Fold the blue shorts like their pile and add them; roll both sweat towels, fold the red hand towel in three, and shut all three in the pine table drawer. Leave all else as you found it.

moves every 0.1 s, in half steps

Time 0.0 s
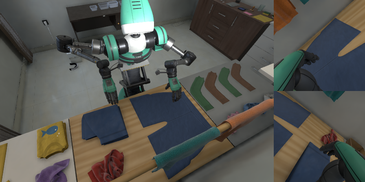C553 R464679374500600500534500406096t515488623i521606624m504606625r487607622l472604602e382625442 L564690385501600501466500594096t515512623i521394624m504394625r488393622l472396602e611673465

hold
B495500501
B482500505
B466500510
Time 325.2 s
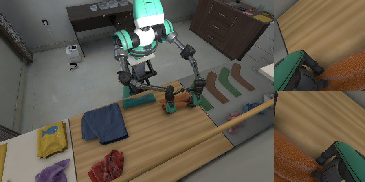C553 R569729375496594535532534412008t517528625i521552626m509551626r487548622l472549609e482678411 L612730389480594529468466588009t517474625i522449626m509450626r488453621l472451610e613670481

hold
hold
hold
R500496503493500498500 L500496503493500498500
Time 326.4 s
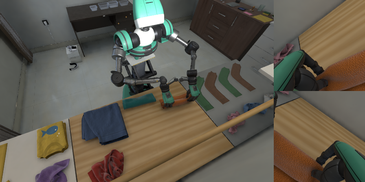C553 R566720381510599497534494406008t517529625i521553626m509552627r487548622l472549609e468679411 L610721394495599491466506594009t518472625i522448626m509449628r488453621l472451610e628674502

R490486530470500490500e472502503 L490486530470500490500
R489488533470500490500 L488488531470500490500
R488490531470500490500 L488490531470500490500
R488494534472500489500 L489494533472500489500
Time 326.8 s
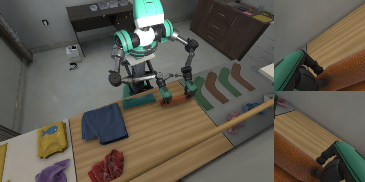C553 R564718387518595476533471410008t518530625i521553626m509552627r487548622l472549609e462681412 L608718400502595470467529590009t518472625i522448626m509448628r488453621l472451610e632676514

R488498534472500489500 L489498536472500489500
R487504537470500490500 L487504537470500490500
R487508537469500488500 L487510537470500490500
R486512538469500488500e492520513 L488514538470500490500
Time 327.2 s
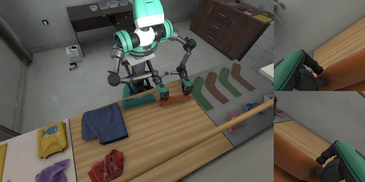C553 R562718394525586456530450419007t518530625i521553627m509552627r487548622l472549609e459685415 L605719407509586450470550581009t518471625i522447626m509448628r488453621l472451610e632681526

R485516541472500489500e495520514 L487516539472500489500i496525488
R485518541476502491500e498524514 L485518541474500489500
R485518541480502493500e501524514 L487518539478500491500e491516539
R487518537486500495500 L487520537486500495500
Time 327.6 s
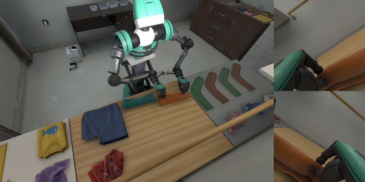C553 R559722402530576442526435428007t518531625i521553627m509552627r487548622l472549609e458690418 L602722415514576437474564572008t518470625i522447627m509447628r488453621l472451610e630686536

R489518533492500496500 L490518530493500498500
R491516524 L492516523496500498500m496516491
R495510516497500500500 L495512516496500498500
R497506510 L497506510
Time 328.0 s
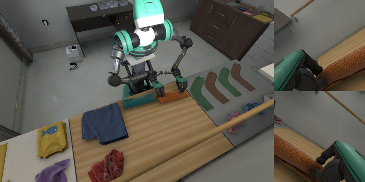C553 R558724407531574440526433430007t518531625i521553626m509552627r487548622l472549609e458692420 L601725420515574434475567570008t518470625i522446627m504447628r488453621l472451610e629687541

hold
hold
hold
R498500504 L498500507
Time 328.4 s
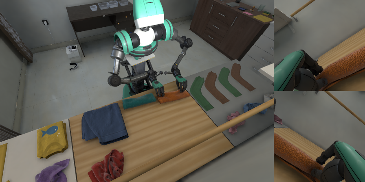C553 R558725407531574440526433430007t518531625i521553626m509552627r487548622l472549609e458693420 L601725420515574434475567570008t518470625i522446627m503448628r488454621l472451610e629687541

R496500511 L495500514
R493500518 L493500520
R491500522 L489500526
R491500524 L489502528
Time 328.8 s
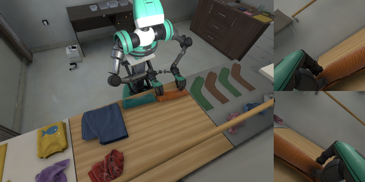C553 R556725411531574440526433430007t518531625i521553626m509552627r487548622l472549609e458694421 L599725425515574434475567570008t518470625i522446627m503448628r488454621l472451610e629686544

R491500524 L487502529
R491500524e502504503 L487500529
R489500523e504502502 L489500528
R491500522 L489502526
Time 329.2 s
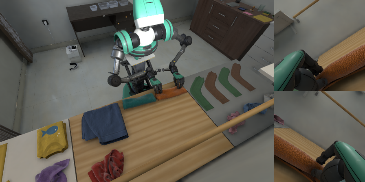C553 R554725416531574440526433430007t518531625i521553626m509552627r487548622l472549609e458695422 L596726431515574434475567570008t518470625i522446627m503448628r488454621l472451610e629685548

R491502519 L491500522
R495500514 L493500518
R497500510 L494500512
R499500506
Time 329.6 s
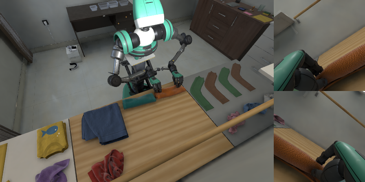C553 R553725418531574440526433430007t518531625i521553626m509552627r487548622l472549609e458696423 L595726434515574434475567570008t518470625i522446627m503448628r488454621l472451610e629684550

R500500503
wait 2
R502500496 L502502496
R503502490 L504502492
R504502489 L504502489
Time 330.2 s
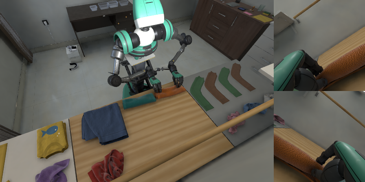C553 R553725418531574440526433430007t518531625i521553626m509552627r487548622l472549609e458696423 L595726433515574434475567570008t518470625i522446627m503448628r488454621l472451610e629684550

R503502490 L503502490
hold
hold
hold
R500502500500500500500t501535485i498480491m496488493r501498499l499502500 L500502500501500502500t501465485i497522490m501512493r500499500l499498500
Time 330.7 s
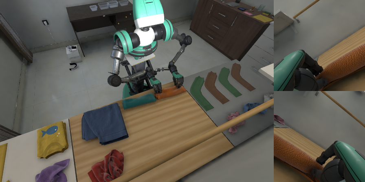C553 R554725417531574441526433430007t518531625i521553626m509552627r487548622l472549609e458695422 L595726432515574434475567570008t518470625i522446627m503448628r488454621l472451610e629685549

R500502503504500502500t499517494i500496498m496501497r500511501l498509501 L500502503504500502500t499483494i499505497m501498497r499492500l497489501
R498500504510500503500t497495499i500517501m497515499r499523502l498521501 L498498504510498503500t498505499i499485500m501484498r499475502l498478501
R498496507516500505500t497487500i499517499m498521499r499524501l501527500 L498496507516498505500t497513500i499481499m502478498r499470502l500477500
R497494510520500507500t496484500i499521498m499519499r501517499 L496494508520500507500t497516500i499482498m502480498r501476500
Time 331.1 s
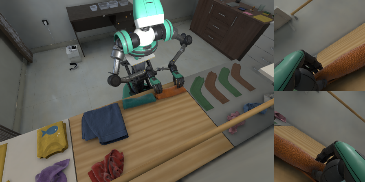C553 R553726418529579446527439426023t517527624i521566627m505566627r487568624l470568611e457695422 L595726433513579440473561574025t516474624i521434627m503434626r487433623l470432611e630684549

R497490510524500509500t498486500i499514497m499513498r501508498l502510499 L496490508524502509500t498513500i499487498m501487499r501490499l501492499e516472491
R498482507528500511500t499495500i500507499m500505499r501504498l501503499 L499482506528500511500t499504500i500495499m500496500l501494499
R498474501531500512500t501500500i500501500m500501500e504484485 L500476503531500512500
R500464497531500512500t500502500i500498501m500499500l500501500e509480481 L500464497534500512500t500498500i500501500m500502500
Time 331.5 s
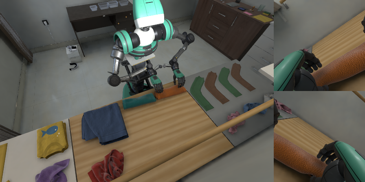C553 R553723420524589460531454416048t515515624i521578625m504578625r488576621l472578609e457693421 L595724435508588454469546583048t515485624i521422625m504422625r488423622l472423609e633678546

R503452490534500512500r500501500e514476482 L502452493535500514500m500501500l501499500
R505438484535500514500t500501500 L504436485535500514500i500501500
R509432478535500514500 L506432478535502514500
R511434472531500512500 L507434472534502512500
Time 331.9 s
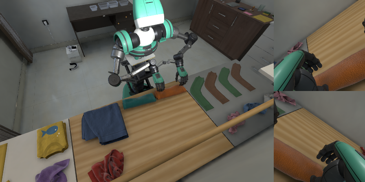C553 R553711418514598487534483407044t515517624i521576626m504577625r488577621l472579609e461688417 L596712433498598480466518592045t515483624i521424625m504423625r488423622l473421609e636673536

R510442470527500510500 L509442471528500511500
R507464482518500507500 L504464482518500507500
R501486494 L501486494
hold
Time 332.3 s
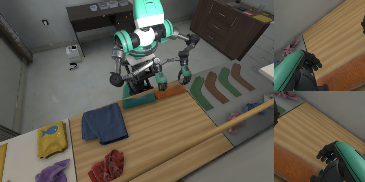C553 R555703414509600500534497406044t515517624i521576626m504577625r488577621l472579609e465685414 L597704429493600494466503594045t515483624i521424625m504423625r488423622l473421609e636671527

hold
hold
hold
hold
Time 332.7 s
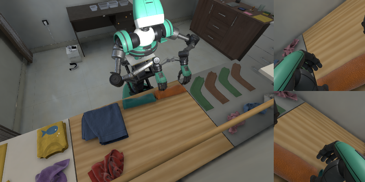C553 R555703414509600500534497406044t515517624i521576626m504577625r488577621l472579609e465685414 L596704430493600494466503594045t515483624i521424625m504423625r488423622l473421609e636671527

hold
hold
L499500498 B501498499
B506490496
B512479491
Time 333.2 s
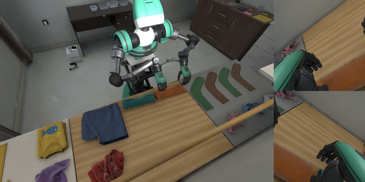C553 R553703412509600499533496406044t515517624i521576626m504577625r488577621l472579609e463685413 L595704427493600493466504594045t515483624i521424625m504423625r488423622l473421609e635671525

B519468486
B524458482
B528451479
B530446477
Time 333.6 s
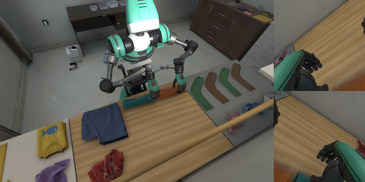C553 R536703391509600499528497404044t515517624i521576626m504577625r488577621l472579609e448685399 L578704403493600494472503596045t515483624i521424625m504423625r488423622l473421609e626671502

B531444476
B531443476
L498500501 B531445476
B529449477
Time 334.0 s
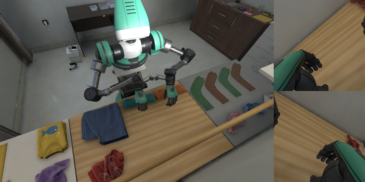C553 R512703366509600499521497402044t515517624i521576626m504577625r488577621l472579609e426685381 L556704376492600495478503598045t515483624i521424625m504423625r488423622l473421609e610671471

B525455480
B520463484
B515474489
B509485494
